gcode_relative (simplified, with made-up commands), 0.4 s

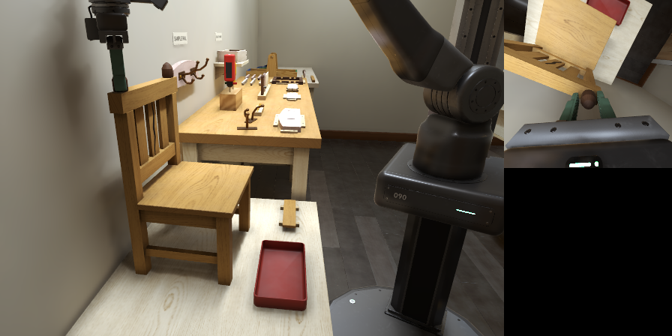R 519 -550 439, 0 0 -100, 60 80 0, 34. Base. Camera 942 35 531, -78 -51 -37, -55 83 1

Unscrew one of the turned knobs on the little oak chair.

G91 G1 X-0.5 Y0.4 Z-0.2 A0.1 B-0.3 C-47.9 S33.9
